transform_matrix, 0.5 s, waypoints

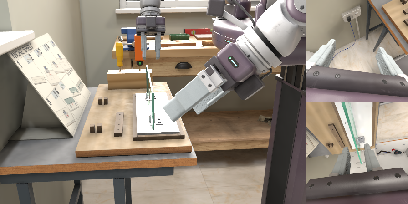R 357 -83 997, 3 42 -90, -100 2 -2, 34. L 341 452 1016, 67 -25 -69, -55 -80 -24, 94. Base. Camera 435 901 1190, -8 -94 -34, -100 9 -1
right matrix: -0.013 -1.000 0.028 0.357 -0.905 0.024 0.425 -0.083 -0.425 -0.019 -0.905 0.997; gripper: 0.034
left matrix: 0.496 -0.546 0.675 0.341 -0.541 -0.803 -0.252 0.452 0.679 -0.240 -0.694 1.016; gripper: 0.094
base: 0.000 0.000 0.000

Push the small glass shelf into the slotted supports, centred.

right matrix: -0.013 -1.000 0.019 0.353 -0.906 0.020 0.423 -0.092 -0.423 -0.011 -0.906 1.012
left matrix: 0.497 -0.546 0.675 0.341 -0.541 -0.803 -0.251 0.452 0.679 -0.240 -0.694 1.016
